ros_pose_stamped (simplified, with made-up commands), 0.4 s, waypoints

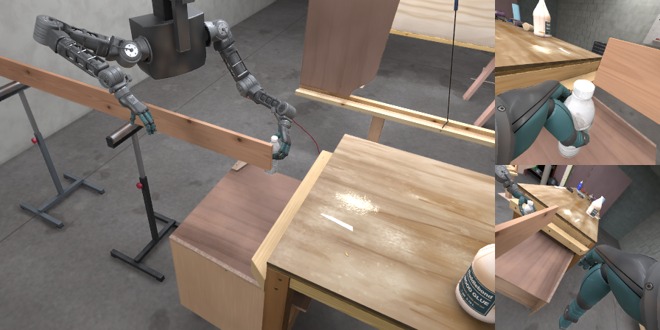R 381 -379 1215, 4 0 -100, 94 34 4, 96, tips 15 -12 123, 21 106 124, 4 106 125, -13 107 122. L 627 126 987, -9 -70 -70, -99 13 0, 51, tips 15 -14 125, 21 -79 125, 4 -81 125, -12 -78 122. Base. Camera 1652 -887 2079, -59 50 -63, 63 77 2
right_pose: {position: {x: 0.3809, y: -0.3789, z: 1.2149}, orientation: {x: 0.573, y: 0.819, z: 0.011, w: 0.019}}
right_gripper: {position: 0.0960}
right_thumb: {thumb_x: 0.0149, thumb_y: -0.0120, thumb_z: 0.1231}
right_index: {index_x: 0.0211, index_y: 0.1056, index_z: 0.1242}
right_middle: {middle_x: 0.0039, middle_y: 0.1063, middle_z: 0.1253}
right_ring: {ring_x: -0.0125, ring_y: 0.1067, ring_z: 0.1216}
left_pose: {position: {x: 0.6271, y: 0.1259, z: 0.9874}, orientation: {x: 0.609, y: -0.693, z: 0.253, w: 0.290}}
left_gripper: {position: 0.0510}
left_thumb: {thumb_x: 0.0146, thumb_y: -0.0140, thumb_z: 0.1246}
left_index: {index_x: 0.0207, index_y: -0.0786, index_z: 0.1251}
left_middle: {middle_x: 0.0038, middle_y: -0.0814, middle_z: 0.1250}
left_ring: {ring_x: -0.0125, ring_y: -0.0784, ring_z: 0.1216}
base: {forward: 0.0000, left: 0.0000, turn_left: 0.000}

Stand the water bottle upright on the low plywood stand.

right_pose: {position: {x: 0.3753, y: -0.3599, z: 1.2149}, orientation: {x: 0.473, y: 0.880, z: 0.014, w: 0.029}}
left_pose: {position: {x: 0.6026, y: 0.1181, z: 0.8607}, orientation: {x: 0.608, y: -0.695, z: 0.252, w: 0.291}}
left_gripper: {position: 0.0361}
left_thumb: {thumb_x: 0.0147, thumb_y: -0.0271, thumb_z: 0.1233}
left_index: {index_x: 0.0210, index_y: -0.0719, index_z: 0.1247}
left_middle: {middle_x: 0.0041, middle_y: -0.0781, middle_z: 0.1244}
left_ring: {ring_x: -0.0125, ring_y: -0.0758, ring_z: 0.1208}
base: {forward: 0.0001, left: 0.0000, turn_left: 0.000}
